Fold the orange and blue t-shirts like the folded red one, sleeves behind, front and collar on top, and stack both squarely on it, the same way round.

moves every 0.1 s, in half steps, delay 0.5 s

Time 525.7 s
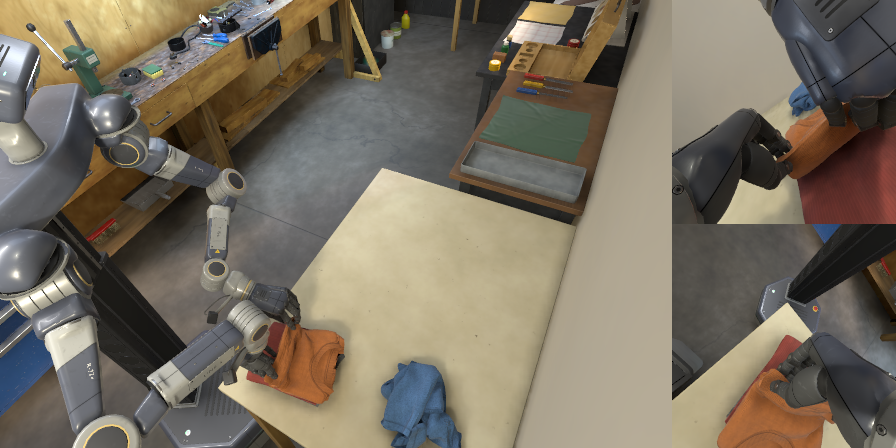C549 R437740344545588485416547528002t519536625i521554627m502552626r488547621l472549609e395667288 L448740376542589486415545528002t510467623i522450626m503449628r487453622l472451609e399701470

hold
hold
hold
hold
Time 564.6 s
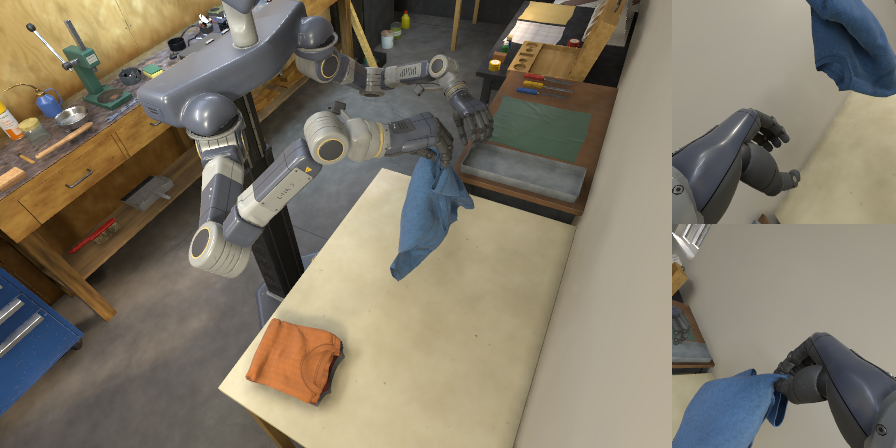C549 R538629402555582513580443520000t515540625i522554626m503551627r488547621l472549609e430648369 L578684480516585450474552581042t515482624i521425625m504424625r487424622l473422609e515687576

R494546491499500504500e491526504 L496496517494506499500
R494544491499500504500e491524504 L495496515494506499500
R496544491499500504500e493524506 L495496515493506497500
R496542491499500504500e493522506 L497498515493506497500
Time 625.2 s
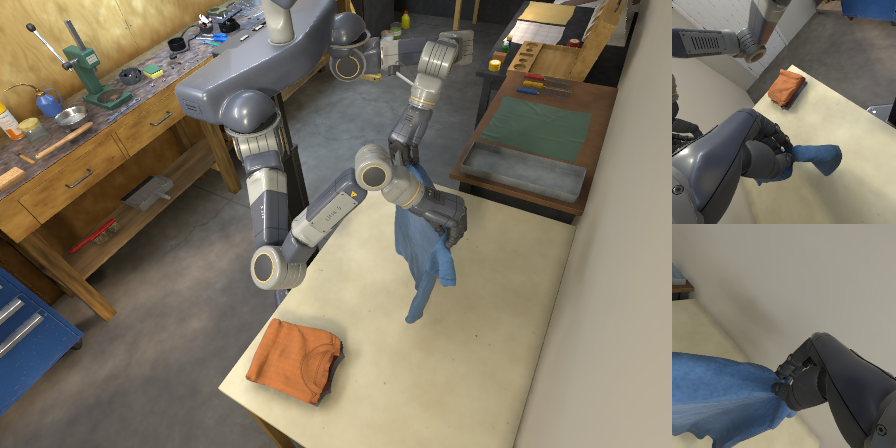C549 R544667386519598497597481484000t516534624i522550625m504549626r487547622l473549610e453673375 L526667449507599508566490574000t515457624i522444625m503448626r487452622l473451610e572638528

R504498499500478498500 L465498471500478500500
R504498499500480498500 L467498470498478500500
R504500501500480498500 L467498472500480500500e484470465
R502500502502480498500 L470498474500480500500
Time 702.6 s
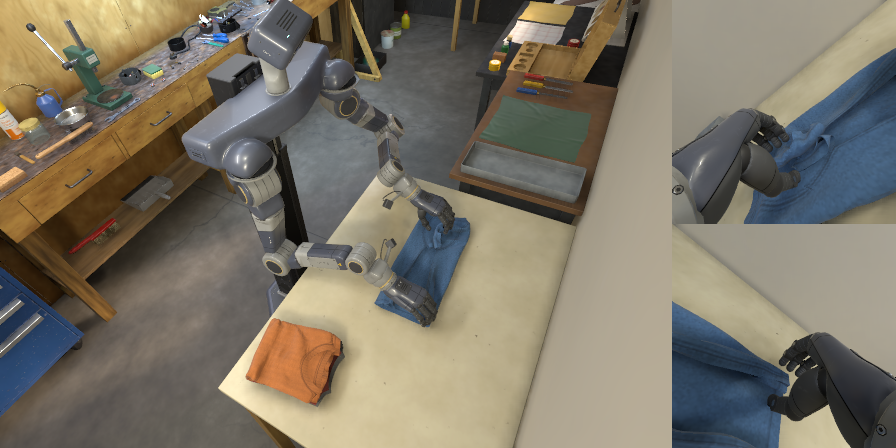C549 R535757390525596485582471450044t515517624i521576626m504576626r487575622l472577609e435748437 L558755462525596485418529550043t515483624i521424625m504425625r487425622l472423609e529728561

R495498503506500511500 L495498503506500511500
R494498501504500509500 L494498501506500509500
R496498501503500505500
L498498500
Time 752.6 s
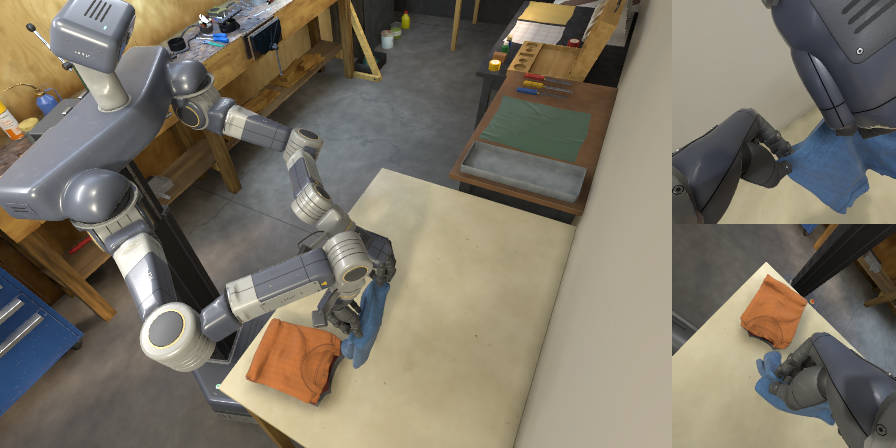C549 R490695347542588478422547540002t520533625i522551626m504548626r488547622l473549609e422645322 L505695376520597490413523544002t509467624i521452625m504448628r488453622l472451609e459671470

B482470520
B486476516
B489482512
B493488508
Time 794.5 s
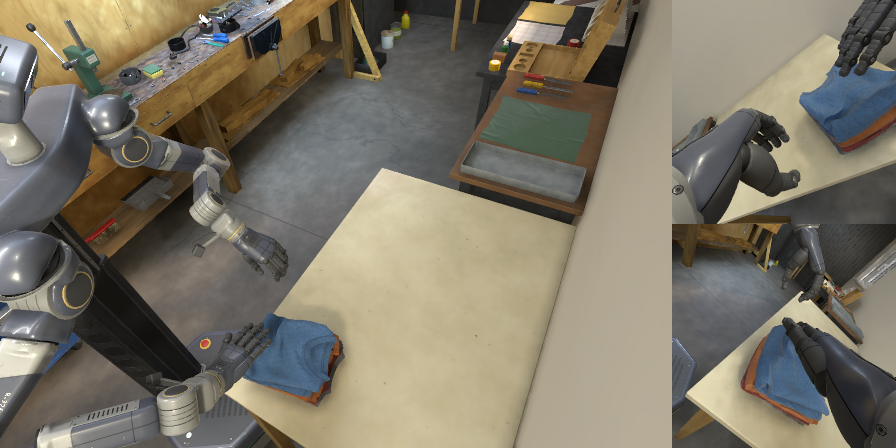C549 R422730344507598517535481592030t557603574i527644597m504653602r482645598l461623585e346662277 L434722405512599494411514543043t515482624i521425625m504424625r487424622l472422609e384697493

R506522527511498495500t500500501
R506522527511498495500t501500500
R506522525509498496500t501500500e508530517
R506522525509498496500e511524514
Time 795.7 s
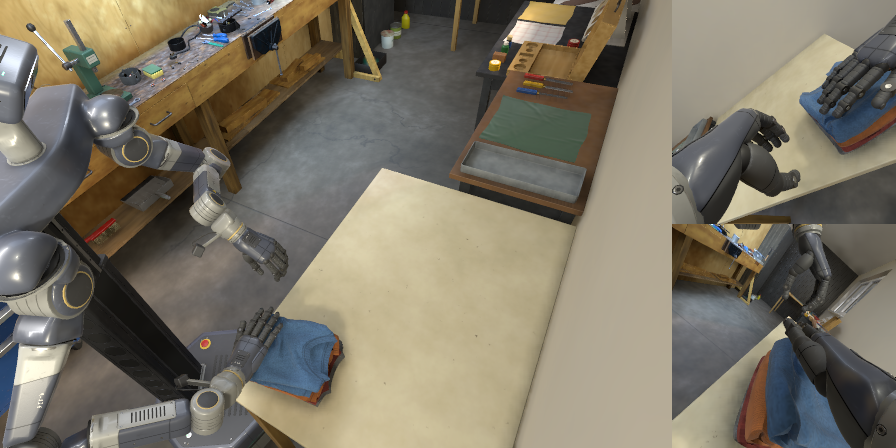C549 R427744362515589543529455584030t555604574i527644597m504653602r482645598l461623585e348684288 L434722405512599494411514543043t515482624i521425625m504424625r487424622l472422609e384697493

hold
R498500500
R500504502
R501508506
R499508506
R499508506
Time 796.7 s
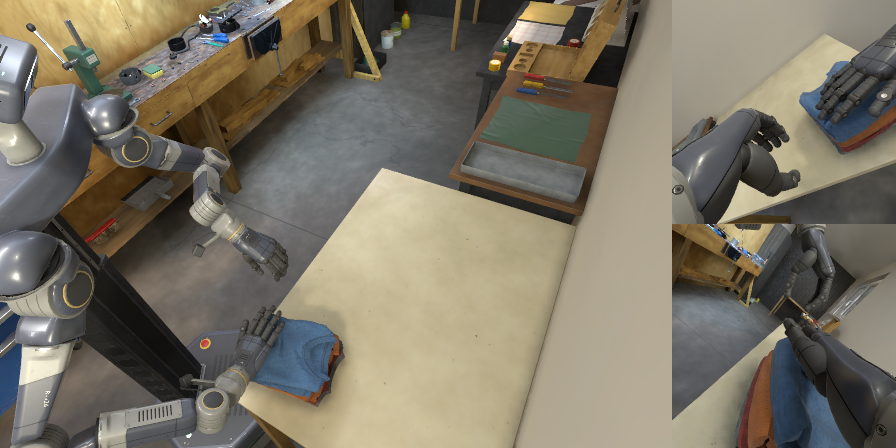C549 R428747364515588544528453584030t556604574i527644597m504653602r482645598l461623585e350687290 L434722405512599494411514543043t515482624i521425625m504424625r487424622l472422609e384697493

R498510500
R498510500
R498510500
R498510500
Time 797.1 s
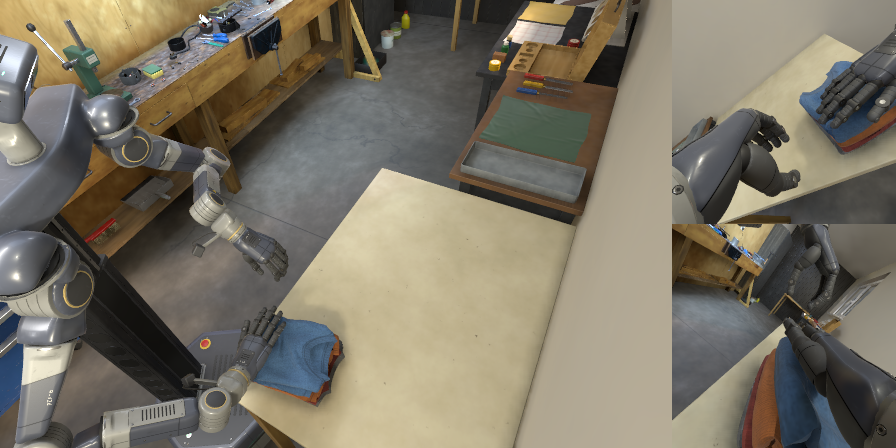C549 R428749364515588544528453584030t556604574i527644597m504653602r482645598l461623585e350689291 L434722405512599494411514543043t515482624i521425625m504424625r487424622l472422609e384697493

R498510500
R498510500
R498510502
R498510502
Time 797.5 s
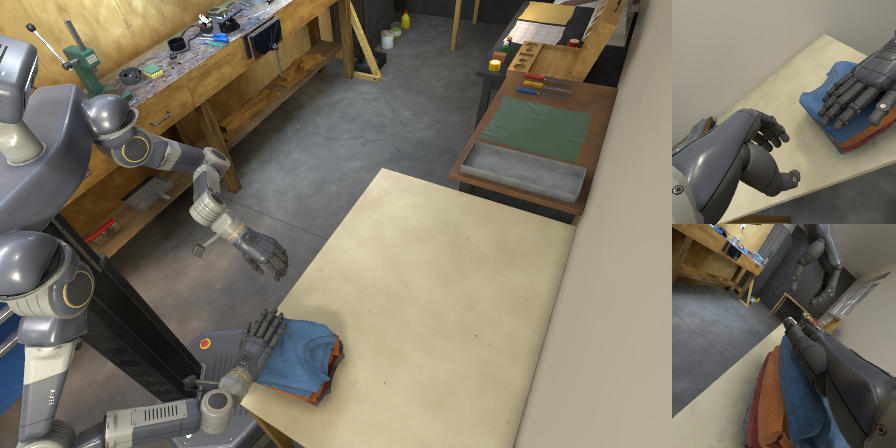C549 R428751365515588544528453584030t556604574i527644597m504653602r482645598l461623585e350690292 L434722405512599494411514543043t515482624i521425625m504424625r487424622l472422609e384697493

R498510500
R498510498
R498510500
R498510502
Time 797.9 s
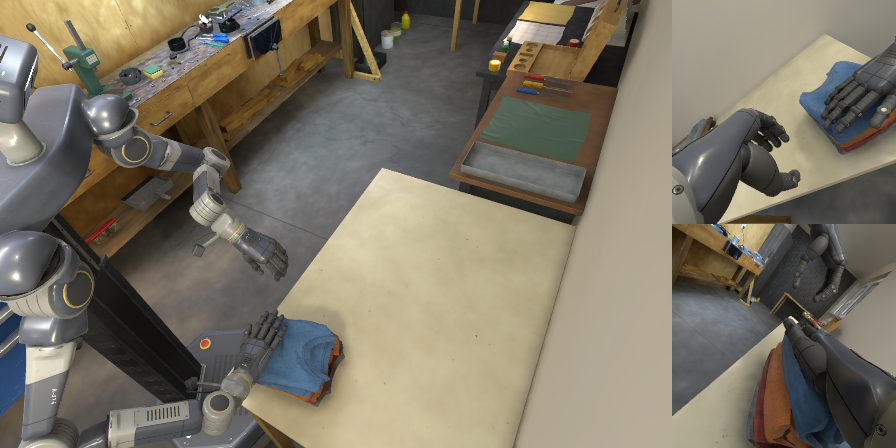C549 R428754365515588544528453584030t556604574i527644597m504653602r482645598l461623585e350691293 L434722405512599494411514543043t515482624i521425625m504424625r487424622l472422609e384697493

R498510500
R500510500e506502499
R500510500
hold
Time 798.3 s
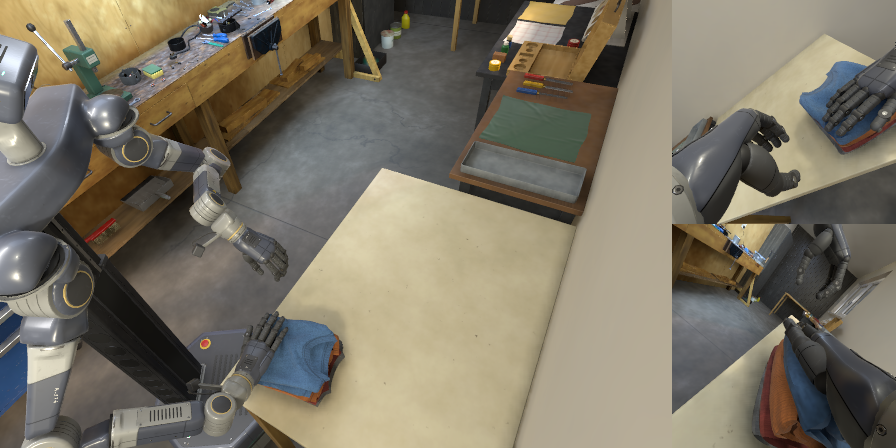C549 R428756365515588544528453584030t556604574i527644597m504653602r482645597l461623585e350692295 L434722405512599494411514543043t515482624i521425625m504424625r487424622l472422609e384697493

R498502500
hold
hold
hold
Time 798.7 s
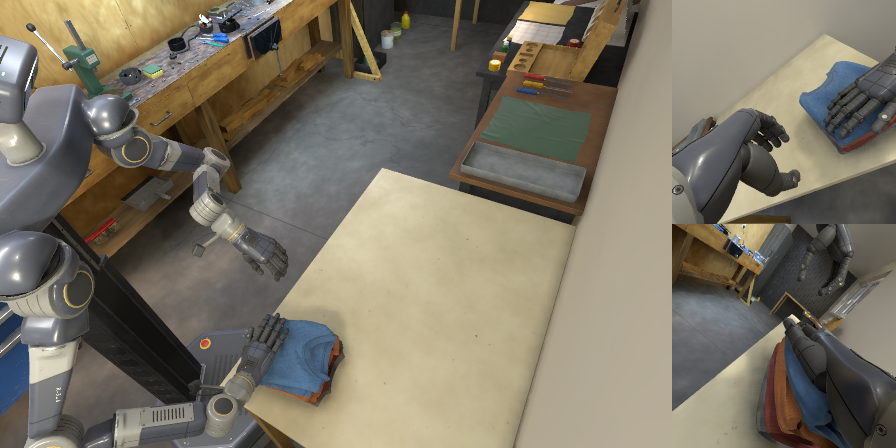C549 R428759365515588544528453584030t556604574i527644597m504653602r482645597l461623585e351694295 L434722405512599493411514543043t515482624i521425625m504424625r487424622l472422609e384697493

hold
R498492500500500502500
R498482500
R498476500
R498474500
R498474500
R498472502
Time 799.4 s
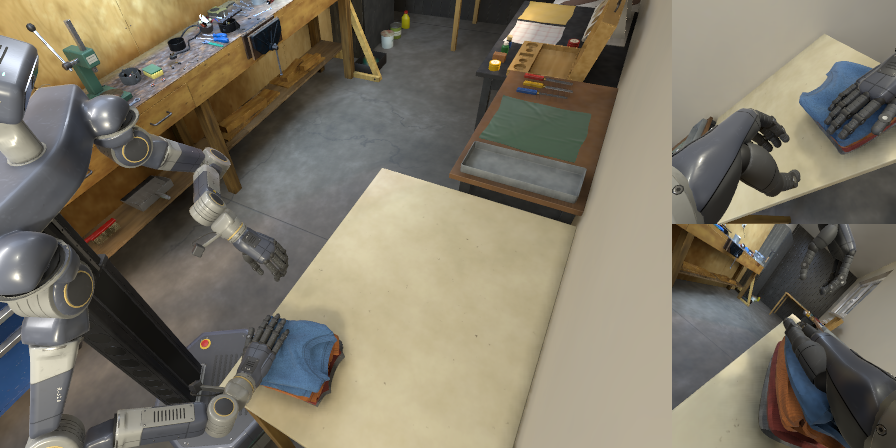C549 R428759365515588544528453584030t556604574i527644597m504653602r482645597l461623585e351694295 L434722405512599494411514543043t515482624i521425625m504424625r487424622l472422609e384697493

R498470502
R498470500e501484485
R498472500e501482485
R498472500500500500500e501484487
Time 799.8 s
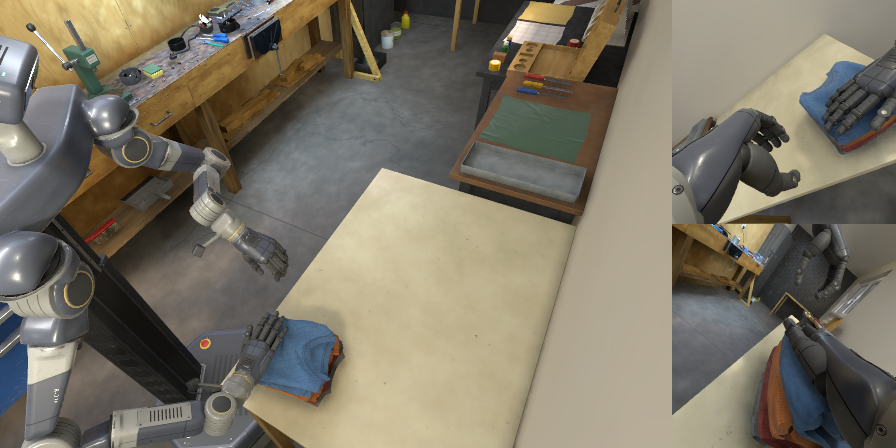C549 R428755365515588544528453584030t556604574i527644597m504653602r482645597l461623585e351692294 L434722405512599494411514543043t515482624i521425625m504424625r487424622l472422609e384697493

R497472497496502501500
R496472493492502502500
R493472487493502504500
R493474479491502504500
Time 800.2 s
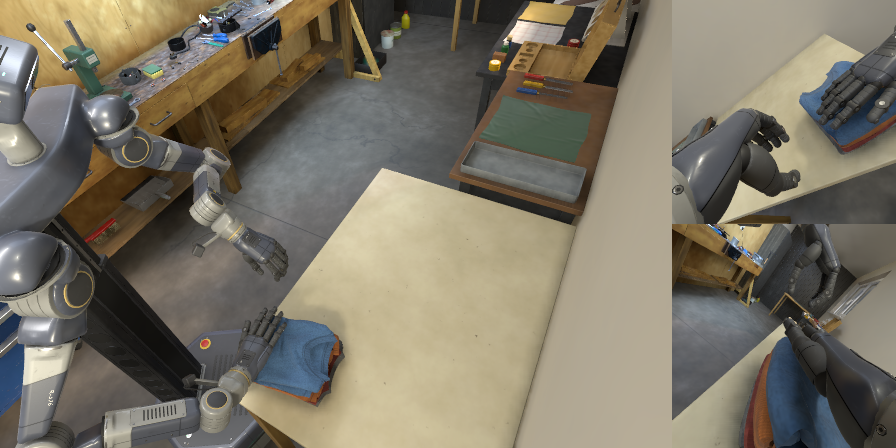C549 R428749364515588544529453584030t556604574i527644597m504653602r482645597l461623585e350689291 L434722405512599494411514543043t515482624i521425625m504424625r487424622l472422609e384697493

R492474471490502502500
R491476467490502502500
R490476465491502504500e495460479
R490476465491502504500e498460480
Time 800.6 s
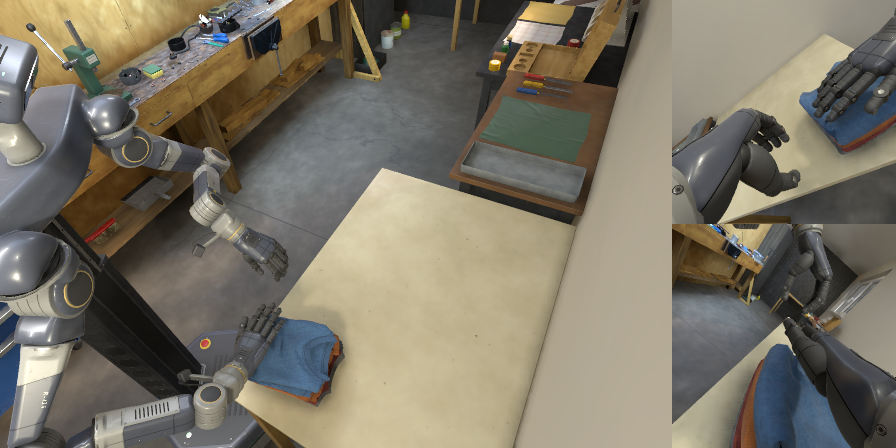C549 R428743363514590542530456585030t556604574i527644597m504653602r482645597l461623585e350684287 L434722405512599494411514543043t515482624i521425625m504424625r487424622l472422609e384697493

R491478469491502504500e494462483
R492480471491502504500e495466487
R494480471493502504500e495466487
R494480471493504504500
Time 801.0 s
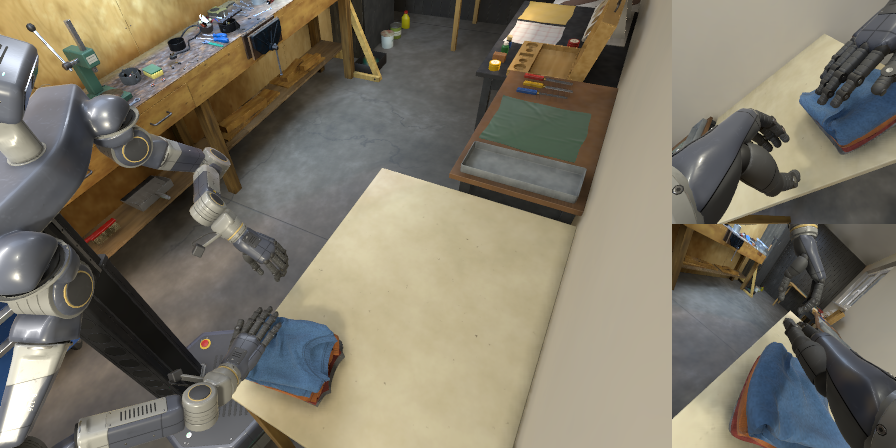C549 R426737357513593535532463587030t556604574i527644597m504653602r482645597l461623585e349676282 L434722405512599494411514543043t515482624i521425625m504424625r487424622l472422609e384697493

R494480471491504504500
R494480471490504502500
R494482473492504502500
R494482473493502504500
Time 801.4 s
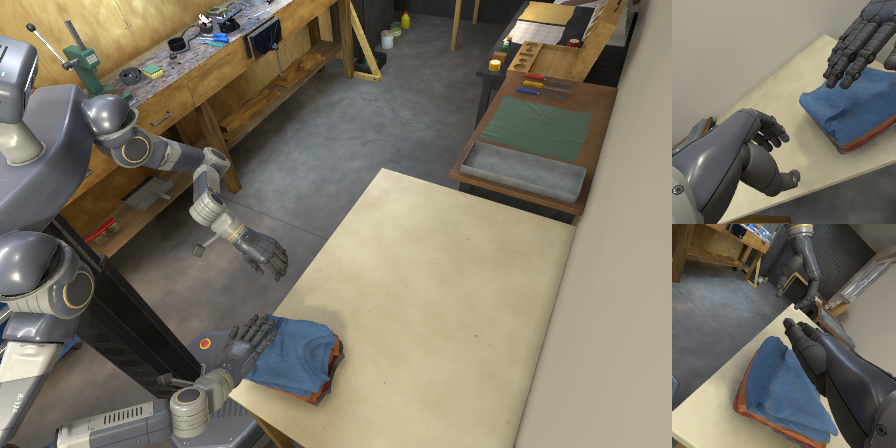C549 R424732350510595528535470589030t556604574i527644597m504653602r482645597l461623585e348668279 L434722405512599494411514543043t515482624i521425625m504424625r487424622l472422609e384697493

R496484472493502504500
R496486474493504504500
R496486474493504504500
R496486474493504504500e499470494
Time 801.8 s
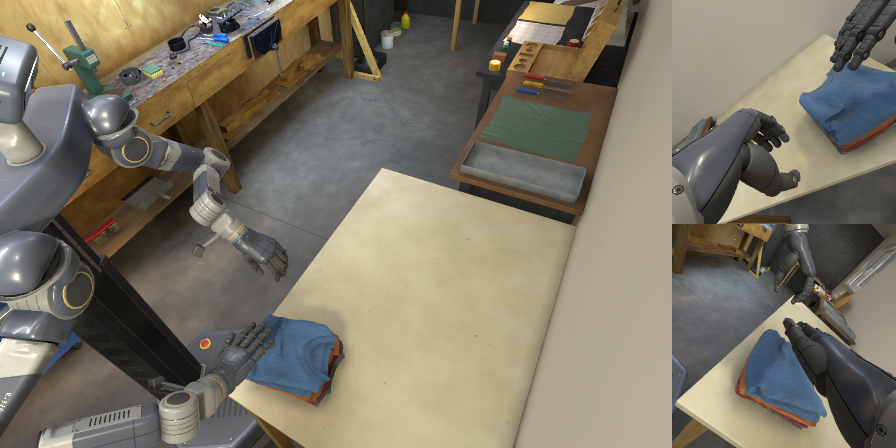C549 R424728342508597521538477590030t556604574i527644597m504653602r482645597l461623585e346660276 L434722405512599494411514543043t515482624i521425625m504424625r487424622l472422609e384697493

R497488476493504504500e501474496
R495488479494502501500e498480498
R495490479494502501500
R496492480495502503500
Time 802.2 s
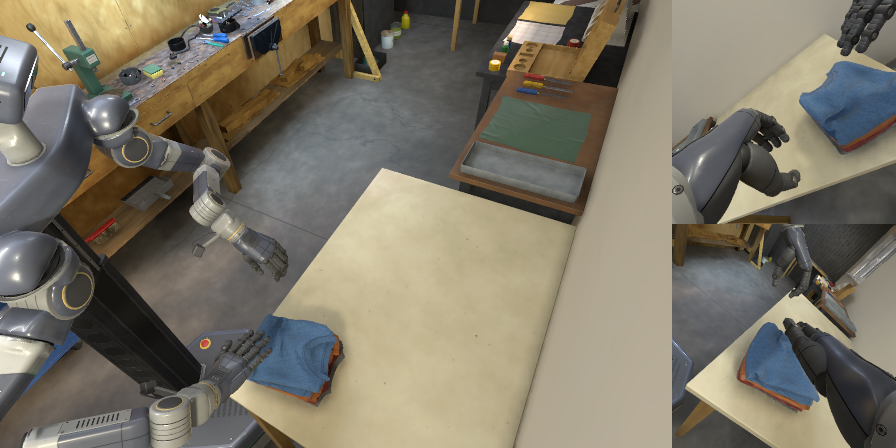C549 R423725336506599516541483590030t556604574i527644597m504653602r482645597l461623585e344655275 L434722405512599494411514543043t515482624i521425625m504424625r487424622l472422609e384697493

R498492482495502503500
R499492486496502501500
R498496492
R498498498
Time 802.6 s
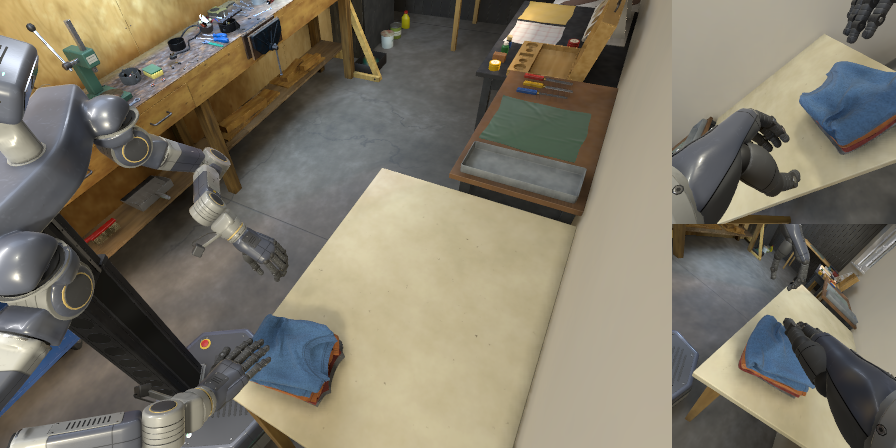C549 R422722330504599511543489589030t556604574i527644597m504653602r482645597l461623585e343650275 L434722405512599494411514543043t515482624i521425625m504424625r487424622l472422609e384697493

hold
hold
R497496503 L498496500
R497484503e504482499 L498486500e502484500
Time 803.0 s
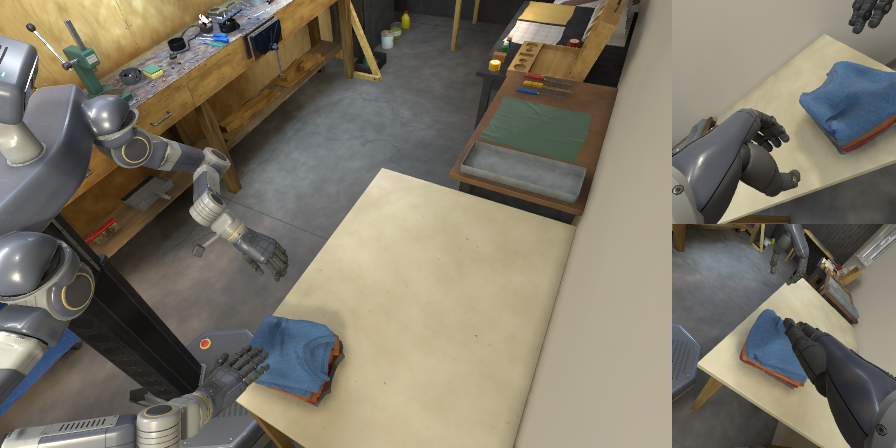C549 R422721325503600507545493589030t556604574i527644597m504653602r482645597l461623585e343647274 L434722405512599494411514543043t515482624i521425625m504424625r487424622l472422609e384697493

R498470500e504466499 L498470502e500466502
R498458500e502458500 L498456502e500458500
R498448502e500454500 L497448503e503458497
R498448502e500456500 L496450501e503458497
R497454503e500458500 L498456500e502458500
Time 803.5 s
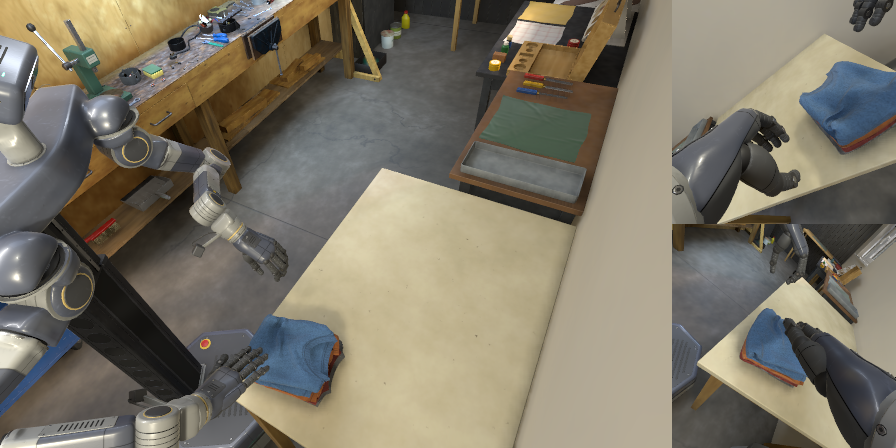C549 R422721325503600507545493589030t556604574i527644597m504653602r482645597l461623585e343647275 L434722405512599494411514543043t515482624i521425625m504424625r487424622l472422609e384697493

R498460502e502460500 L498460500e500458500
R498458500e502458500 L498458502e500458500
R498458502e502460500 L498458502e500460500
R497460503e502462500 L498460502e500460500
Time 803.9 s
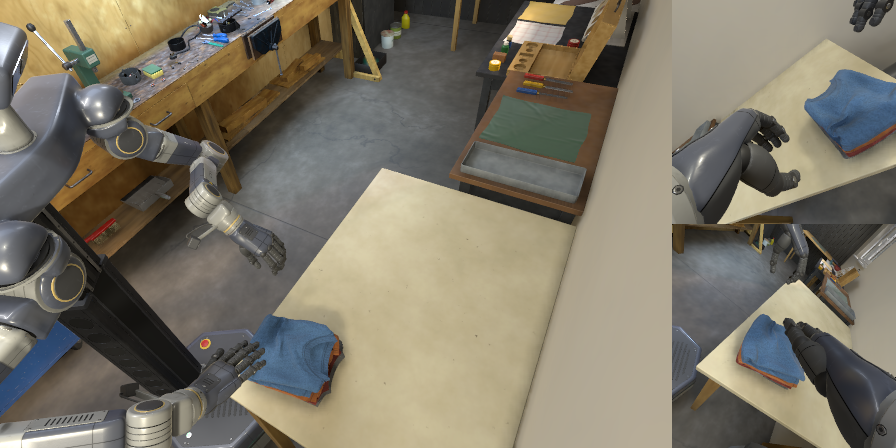C549 R422711325503600507545493589030t556604574i527644597m504653602r482645597l461623585e343637274 L434712405512599494411514543043t515482624i521425625m504424625r487424622l472422609e385689493

R497462503e502462500 L498462500e500460500
R498468500e504464499 L498470502e497460503
R498482500e504478499 L497484503e495472503
Re502492500
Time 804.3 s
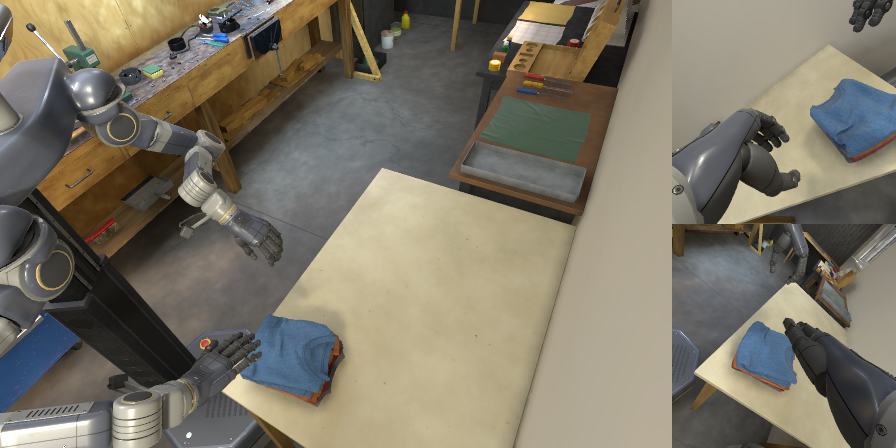C549 R422702325503600507545493589030t556604574i527644597m504653602r482645597l461623585e343628274 L434703405512599494411514543043t515482624i521425625m504424625r487424622l472422609e385680493

hold
L498498500
hold
Lt500501500i500498500m500499500r500498500l500499500
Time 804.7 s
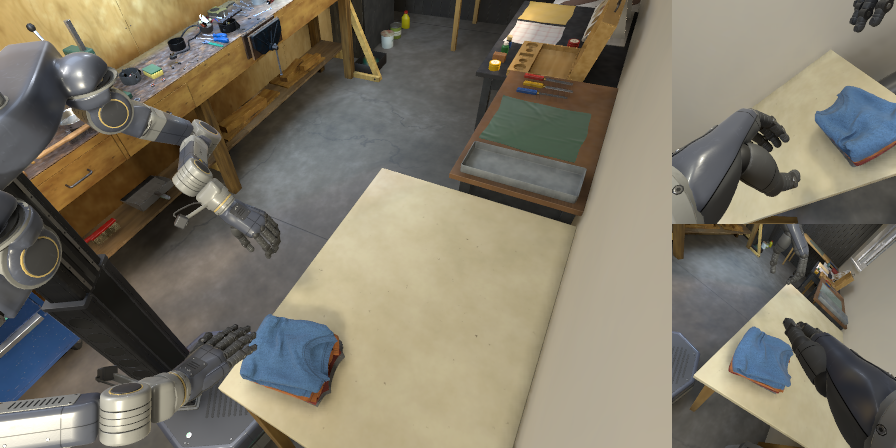C549 R422694325503600507545493589030t556604574i527644597m504653602r482645597l461623585e343619274 L434695405512599494411514543043t515482624i521425625m504424625r487424622l472422609e384671493

L499498506t500510500i500490500m500490500r500490500l500490500
L500498510t500518500i500482500m500482500r500484500l501487499
L501496516t500524500i500476500m500477500r500480500l500479495
L502496520t500521499i500479499m500479500r500479500l500483493
